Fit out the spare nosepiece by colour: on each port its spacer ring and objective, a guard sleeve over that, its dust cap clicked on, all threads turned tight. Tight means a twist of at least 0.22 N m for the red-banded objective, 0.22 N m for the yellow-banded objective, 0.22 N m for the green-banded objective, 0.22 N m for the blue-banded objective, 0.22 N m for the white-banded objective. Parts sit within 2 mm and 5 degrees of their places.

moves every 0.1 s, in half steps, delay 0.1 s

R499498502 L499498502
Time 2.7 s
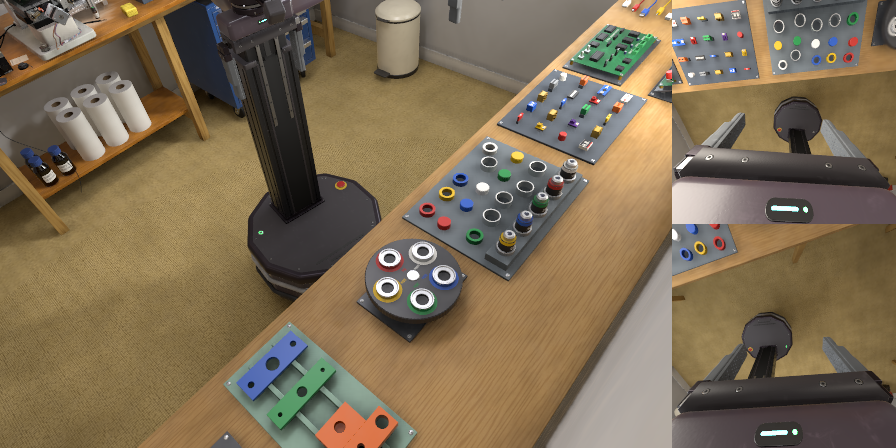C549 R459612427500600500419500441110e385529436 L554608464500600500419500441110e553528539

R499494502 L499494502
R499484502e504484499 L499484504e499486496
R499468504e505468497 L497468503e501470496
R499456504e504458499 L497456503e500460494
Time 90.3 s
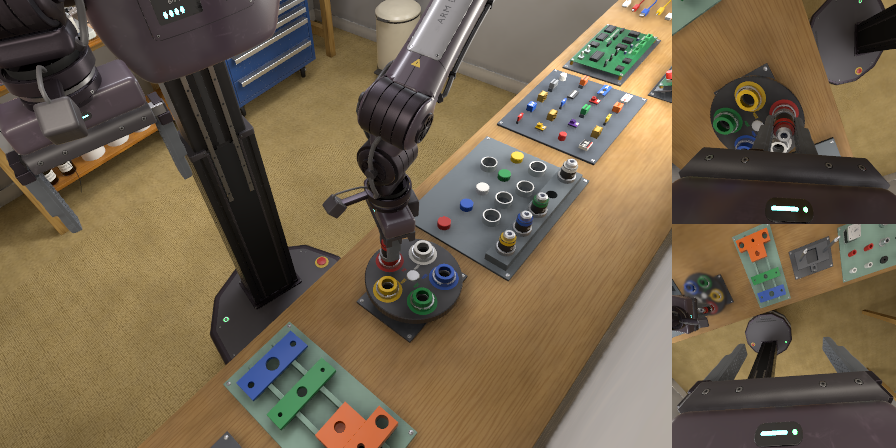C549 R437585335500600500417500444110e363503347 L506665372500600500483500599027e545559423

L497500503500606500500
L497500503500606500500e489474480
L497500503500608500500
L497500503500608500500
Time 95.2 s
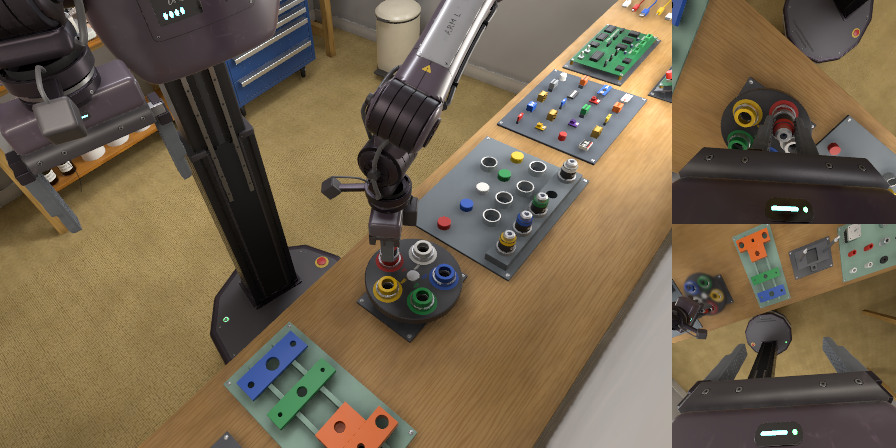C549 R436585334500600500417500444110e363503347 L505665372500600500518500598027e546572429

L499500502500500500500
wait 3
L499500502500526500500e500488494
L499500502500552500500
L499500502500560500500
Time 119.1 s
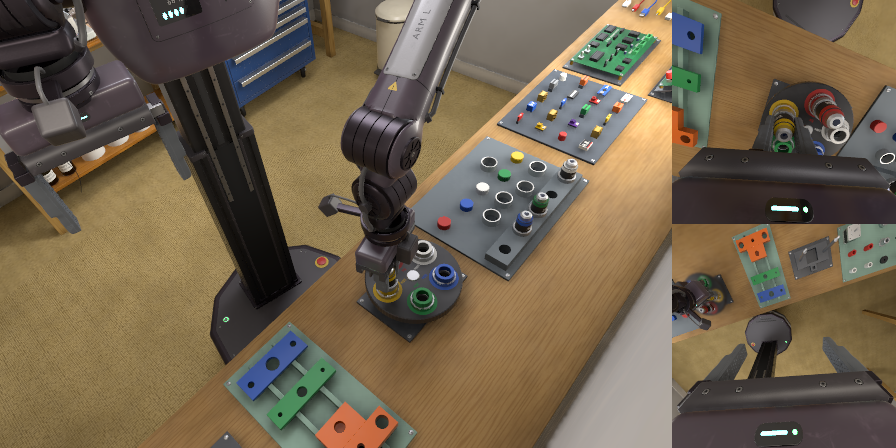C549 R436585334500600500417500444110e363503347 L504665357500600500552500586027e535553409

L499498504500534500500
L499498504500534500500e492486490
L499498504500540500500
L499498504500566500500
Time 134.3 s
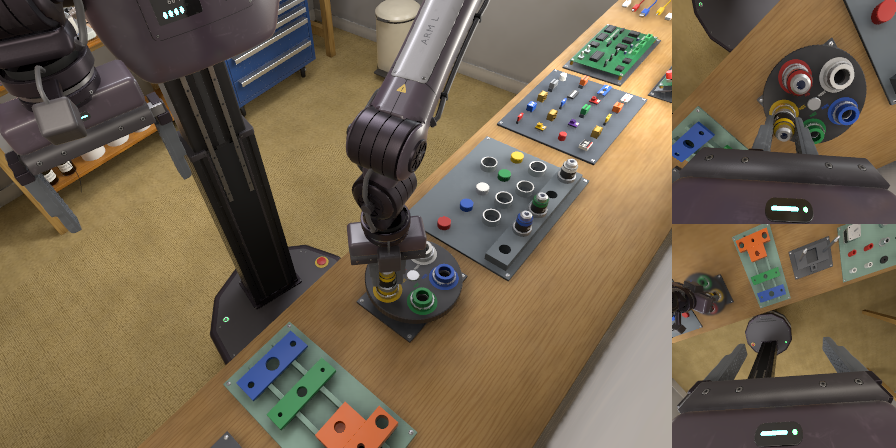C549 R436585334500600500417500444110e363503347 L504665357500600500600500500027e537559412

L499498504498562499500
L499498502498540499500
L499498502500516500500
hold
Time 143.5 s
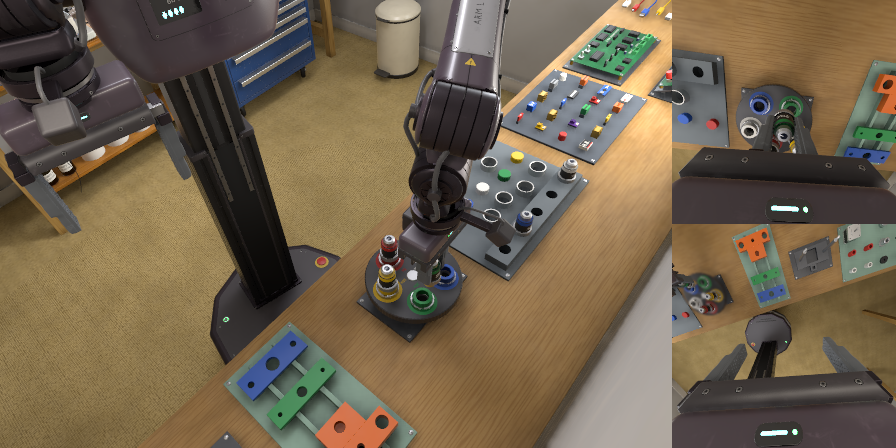C549 R436585334500600500417500444110e363502347 L519655352500600501436500424026e542565420

L489500495499494502500
L496510499
L499520502500498500500
L499518502
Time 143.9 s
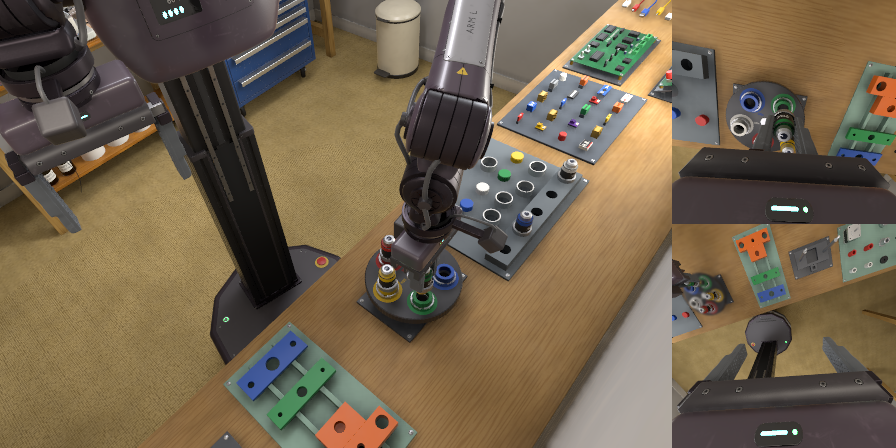C549 R436585334500600500417500444110e363502347 L517657350499600500438500421026e540567417

L499512502
hold
L499500504
hold
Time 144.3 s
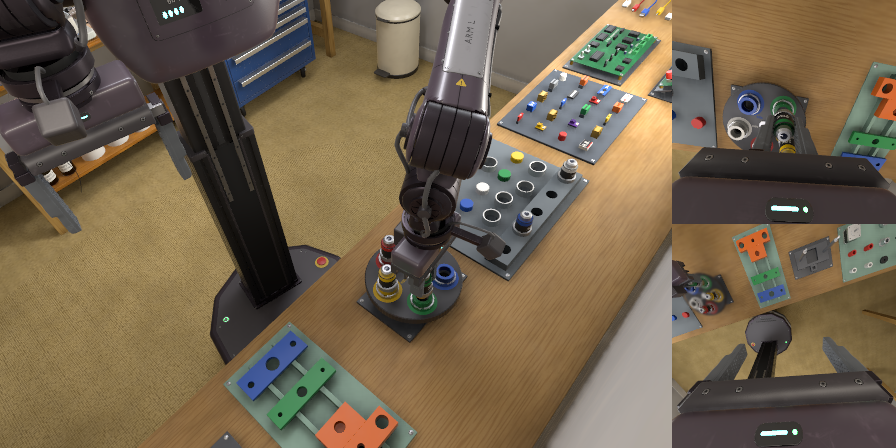C549 R436585334500600500417500444110e363502347 L517659350500600500439500421026e539568417

hold
hold
hold
L501498502
hold
L501498504
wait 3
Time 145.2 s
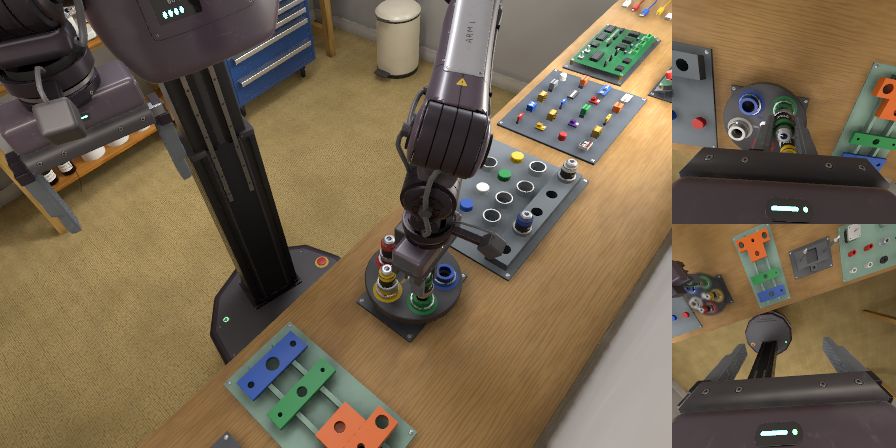C549 R436585334500600500417500444110e363502347 L517659350500600500439500421026e539568417

L499500502
L499502502
L499506502
L501508502
L501508504
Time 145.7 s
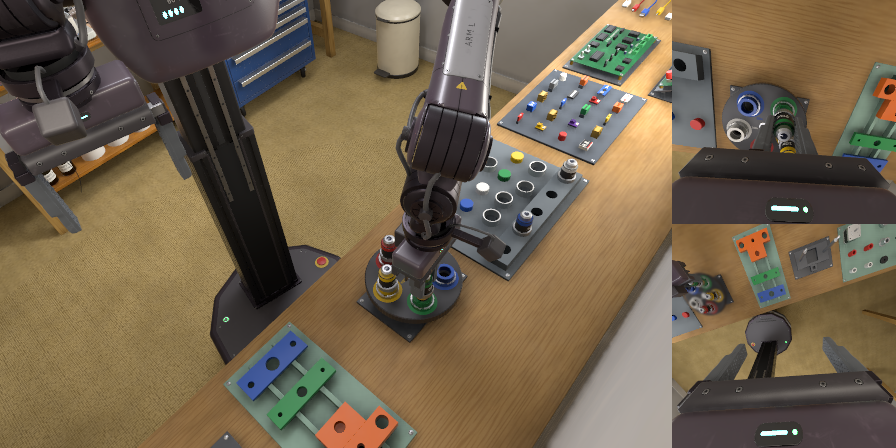C549 R436585334500600500417500444110e363502347 L517661350499600500439500421026e539569417

L499508504
L499510502
L499510502
L499508504
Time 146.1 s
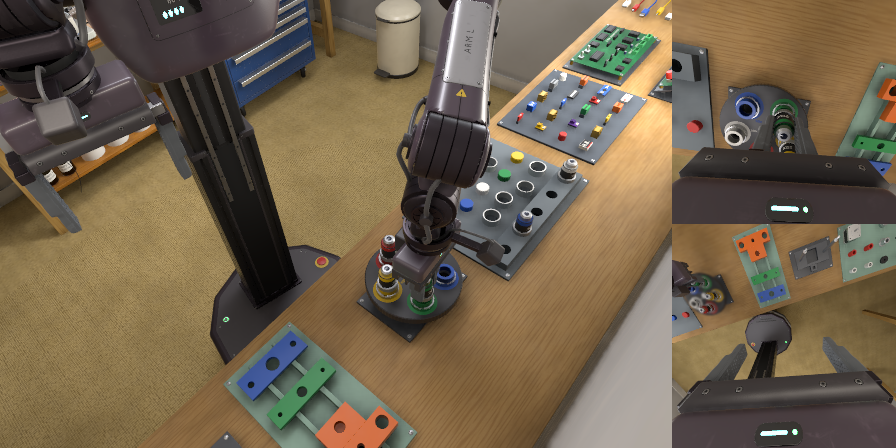C549 R436585334500600500417500444110e363502347 L518663350500600500439500421026e538570417

L499506504
hold
hold
L499500504500532500500
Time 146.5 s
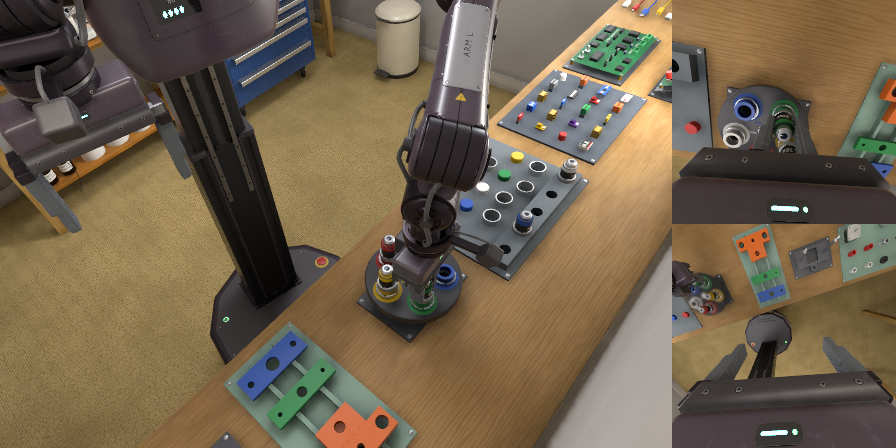C549 R436585335500600500417500444110e363502347 L518664350500600500439500421026e538571417

L499500504500566500500e497480487
L499500504500586500500
L499500504500594500500
L499500504500574500500
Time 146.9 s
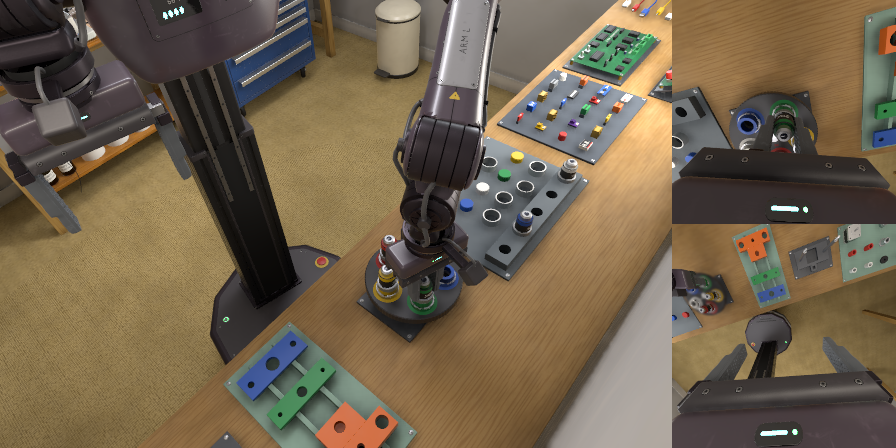C549 R436585334500600500417500444110e363503347 L518664350500600500408500462026e538567415

L499500504500548500500
L499500504500538500500
L499500504500536500500
L499500504500534500500
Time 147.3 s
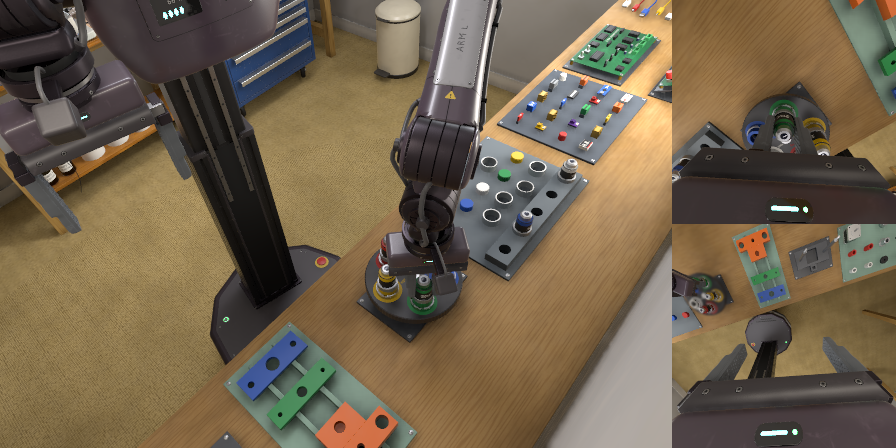C549 R436585334500600500417500444110e363503347 L517664350500600500400500500026e538565414

L499500504500540500500e494488490
L499500504500566500500
L499500504500592500500
L499500504500602500500e492476485
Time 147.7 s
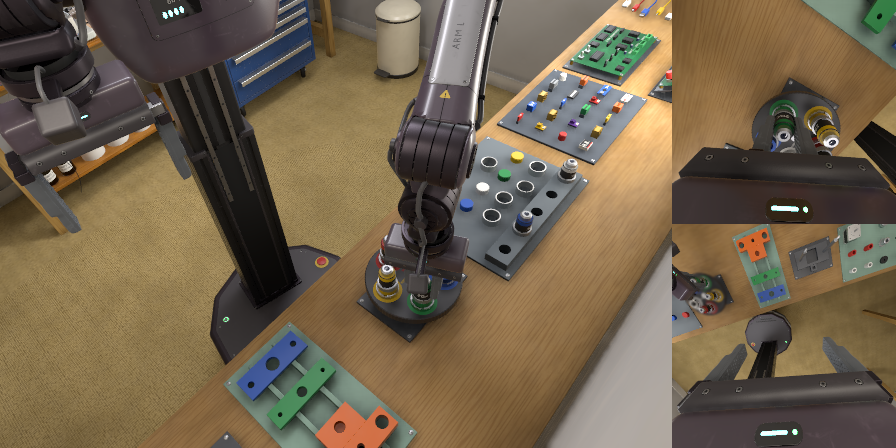C549 R436585334500600500417500444110e363502347 L517664350500600500409500543026e538562413

L499500504500606500500
L499500504500606500500
L499500504500606500500e486470482
L499500504500606500500
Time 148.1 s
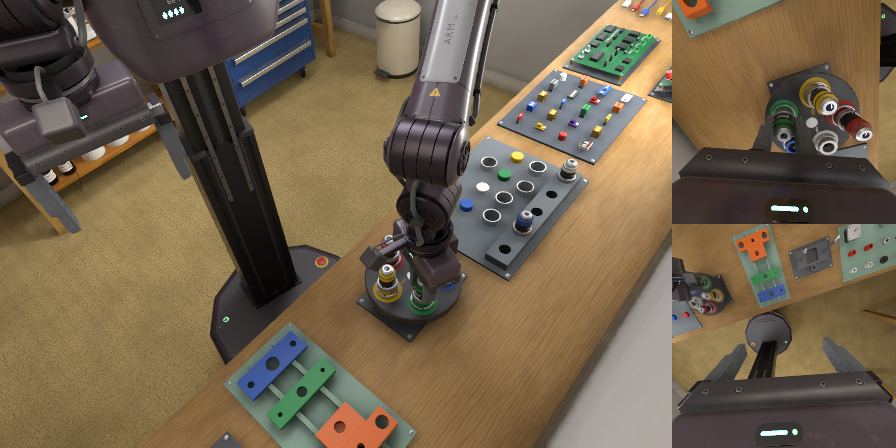C549 R436585334500600500417500444110e363503347 L517664350500600500468500595026e536556411

L499500504500606500500
L499500504500606500500e491484487
L499500504500606500500e496496493
L499500502500606500500e497504495
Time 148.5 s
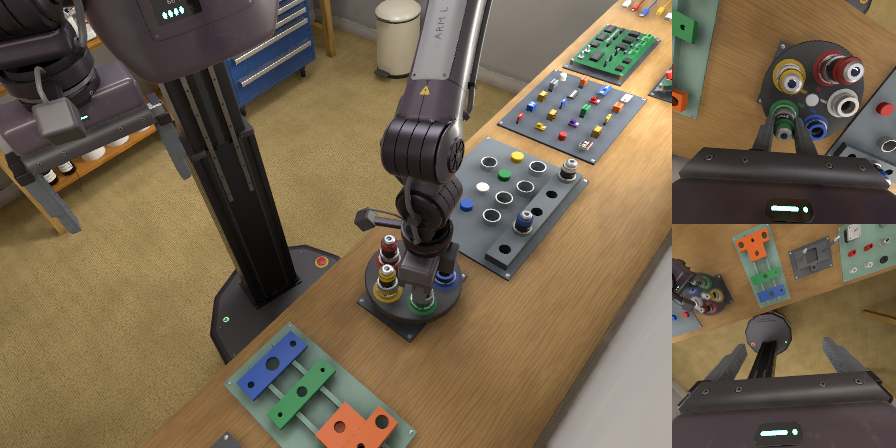C549 R436585334500600500417500444110e363503347 L517664350500600500548500588026e534550408

L499500502500606500500e497504495
L499500502500606500500e497504495
L499500502500606500500e499506496
L499500502500606500500e497502495
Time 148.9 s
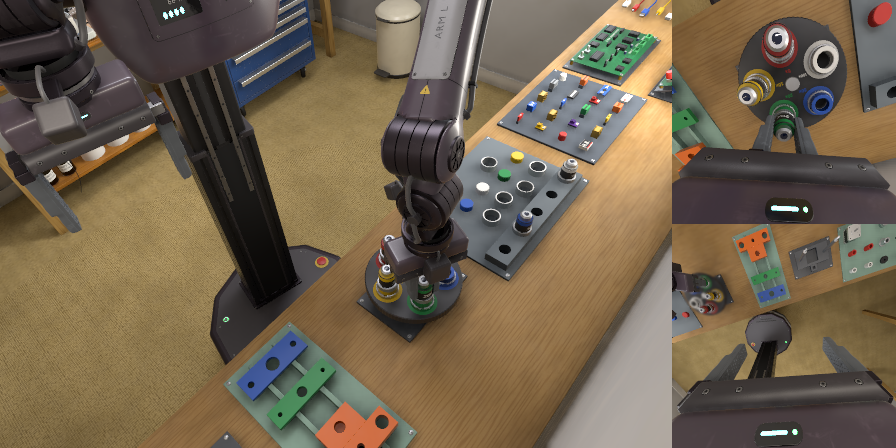C549 R436585334500600500417500444110e363503347 L517664350500600500597500525026e534549409

L499500502500606500500e497504495
L499500502500606500500e499508498
L499500502500606500500e497504495
L499500502500606500500e498502493
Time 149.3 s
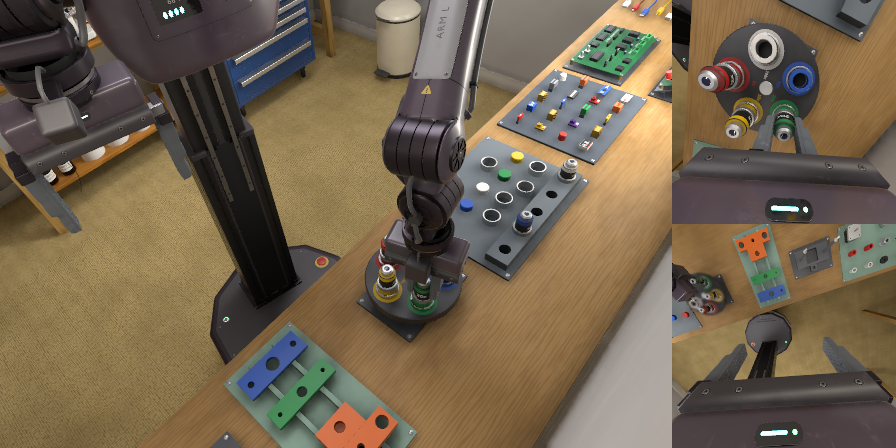C549 R436585334500600500417500444110e363503347 L518664350500600500584500446026e535550409

L499500502500608500500e498504493
L499500502500606500500e497506495
L499502502500600500510
L499502504500572500500
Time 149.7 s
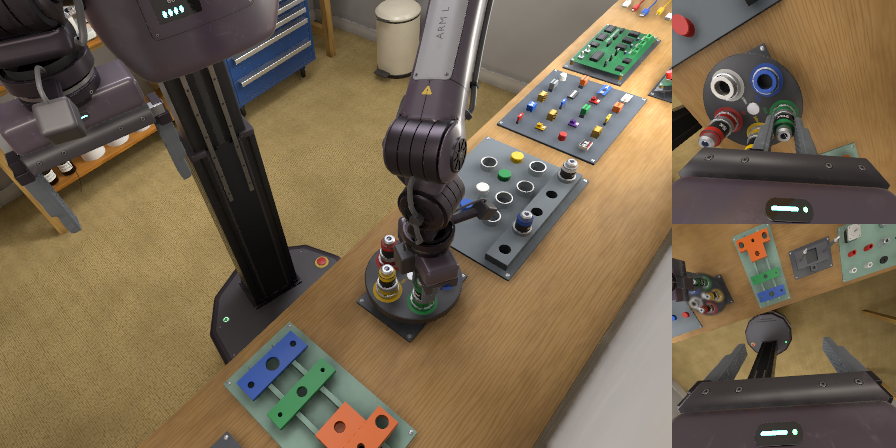C549 R436585334500600500417500444110e363502347 L518664350500600500519500402026e534549409

L499502504500540500500
L499502504500518500500
hold
L499498502
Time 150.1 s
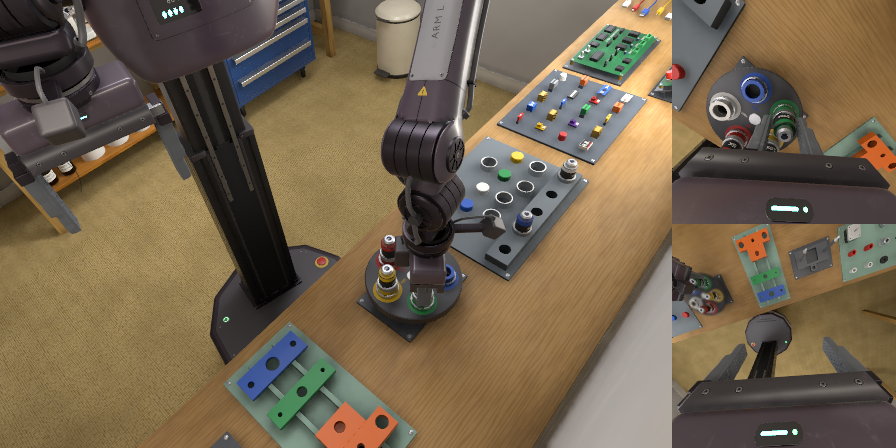C549 R436585334500600500417500444110e363502347 L517665351499600500491500400036e533547407

hold
hold
hold
L499498502500468500500
L499498502500434500500
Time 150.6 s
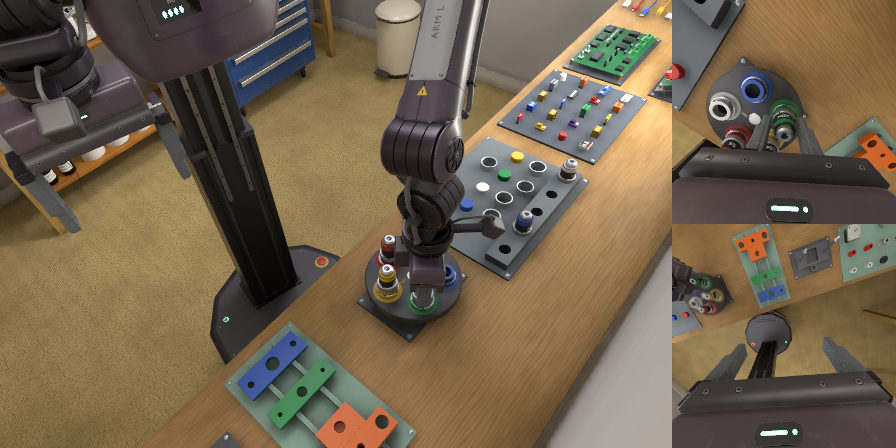C549 R436585334500600500417500444110e363502347 L517665350499600500491500400036e533547407

L501500502500412500500
L501500502500400500500
L501500504500394500500
L501498504500394500500
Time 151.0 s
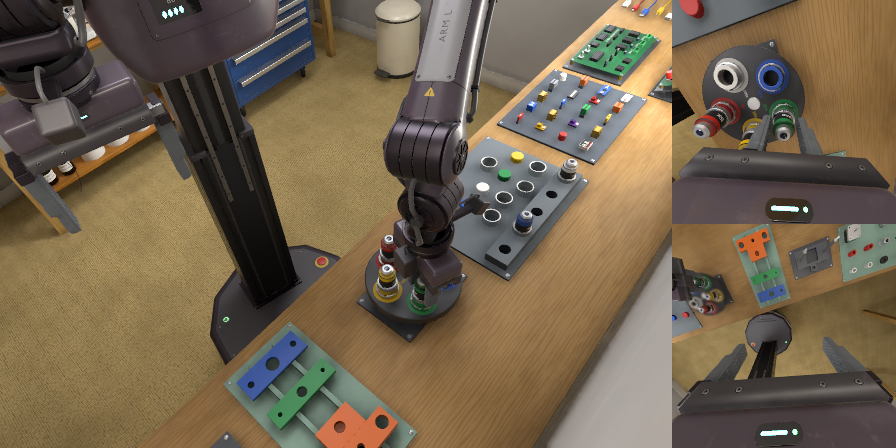C549 R436585334500600500417500444110e363502347 L517665350499600500552500414036e535553410

L499498502500394500500
L501500502500394500500
L499500504501394498500
L499498504501394498500
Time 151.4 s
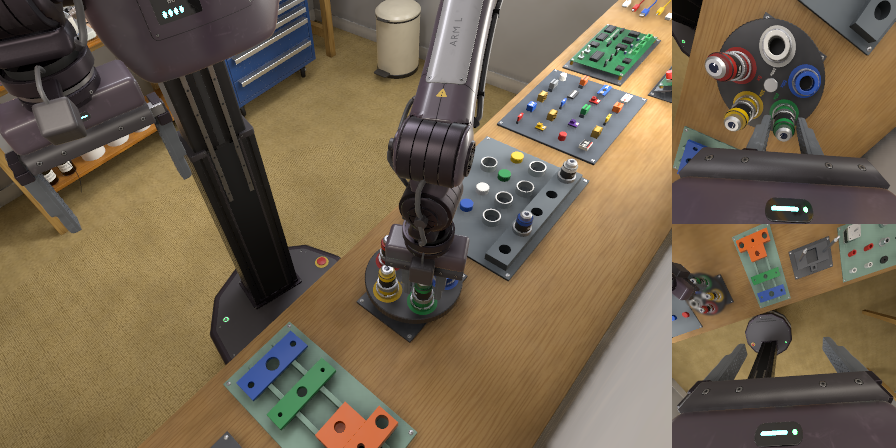C549 R436585334500600500417500444110e363502347 L518665350499600500598501480036e538559413

L499498502498394499500
L499498502498394499500
L499500502500394500500
L501500502500394500500
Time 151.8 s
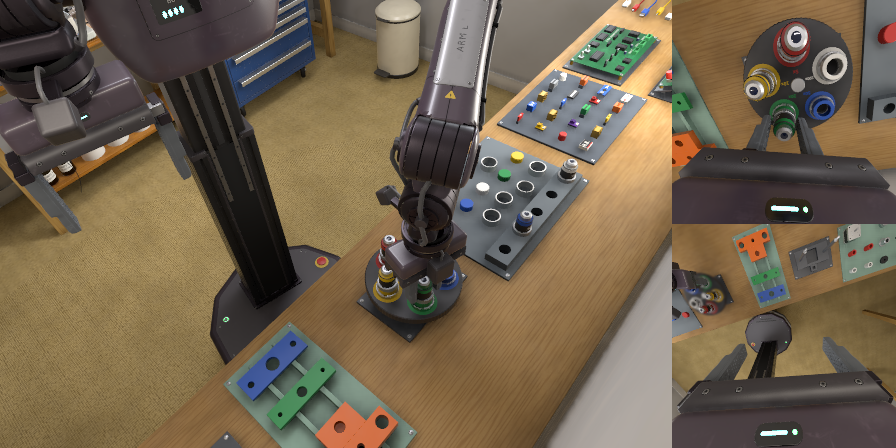C549 R436585334500600500417500444110e363502347 L517665350500600499581500558036e538566415

L499498504500394500500
L499498504500394500500
L499500502500392500500e495508496
L499498502500392500500e495502495
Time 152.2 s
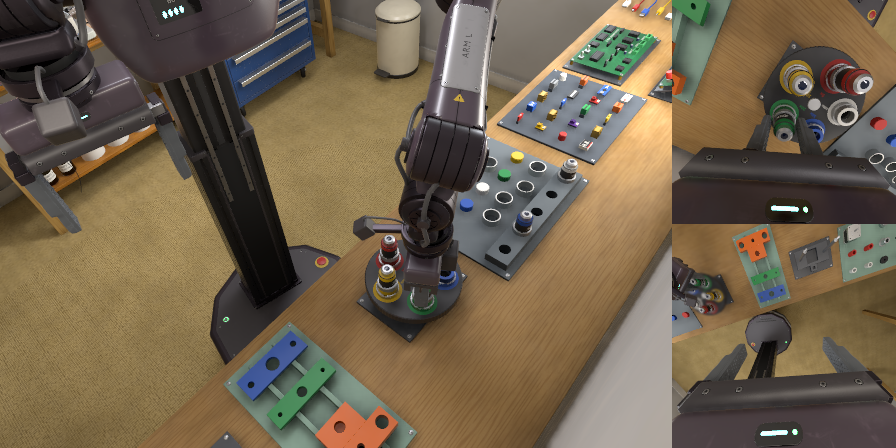C549 R436585334500600500417500444110e363502347 L517665350500600500513500599036e538572417

L499496502500394500500e497500497
L499498504500394500500e497500497
L499500504500394500500e497496495
L499500502500394500500
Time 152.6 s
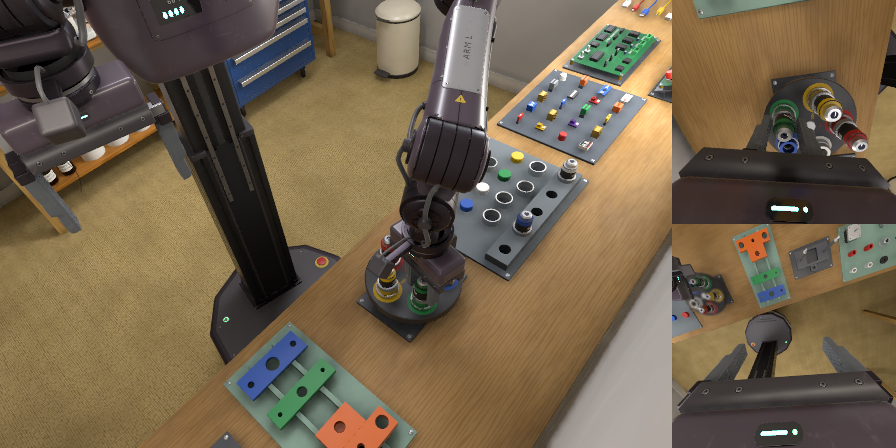C549 R436585334500600500417500444110e363502347 L517665350500600501436500576036e538572417

L499498502500394500500e497500497
L499498504500394500500
L499498502500392500500e497498495
L499500504500392500500
